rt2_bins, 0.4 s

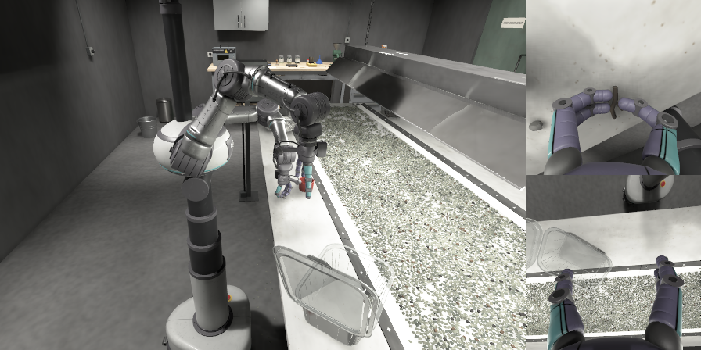R 303 -339 1165, 0 0 -100, 0 100 0, 83, tips 0 -50 96, 8 49 97, -8 49 97. L 306 9 913, -1 0 -100, -71 -71 0, 6, tips 0 11 84, 8 -7 85, -8 -7 85. Camera 172 -917 1492, 6 88 -46, 100 -6 1

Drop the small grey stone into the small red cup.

0 128 128 128 128 128 128 0 128 128 128 128 128 128 128 128 128 135 153 153 128 128 182 164 128 135 128 128 120 128 128 120 128
